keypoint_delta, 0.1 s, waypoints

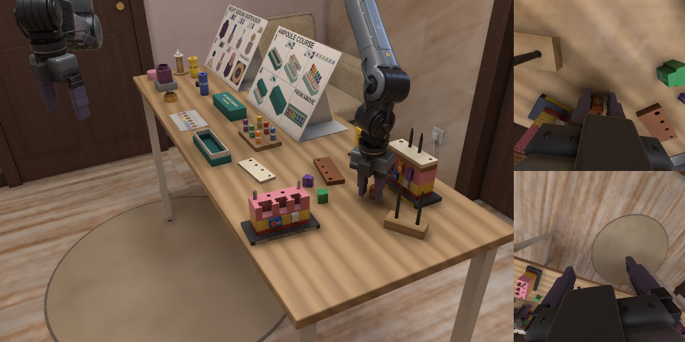R -438 372 923, 0 100 0, -85 0 53, 94. L 254 635 935, 5 100 7, -79 0 61, 31. Base. Camera 1481, -2 51 86, 100 5 0

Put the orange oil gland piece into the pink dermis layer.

R500500500 L500507500501499500501499500 B500500500
